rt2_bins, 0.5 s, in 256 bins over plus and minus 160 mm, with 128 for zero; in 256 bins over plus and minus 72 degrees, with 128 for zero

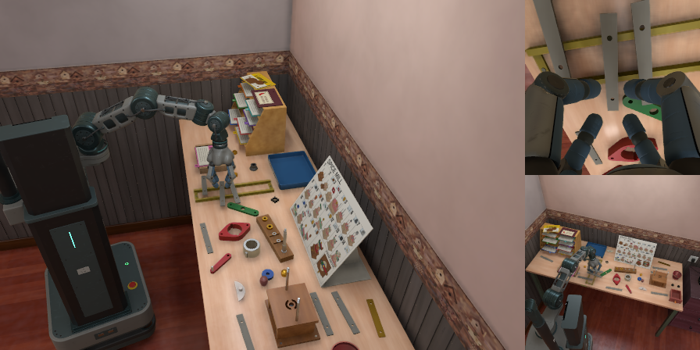R -239 -608 89, -15 6 -99, -91 -41 11, 44, tips 0 -32 158, 31 0 157, 0 32 158, -31 0 158. Base. Camera -1553 -171 1184, 72 -34 -61, -42 -91 1

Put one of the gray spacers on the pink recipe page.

0 129 129 96 123 115 133 184 128 128 128 128 128 128 128 128 128 128 128 128 128 128 128
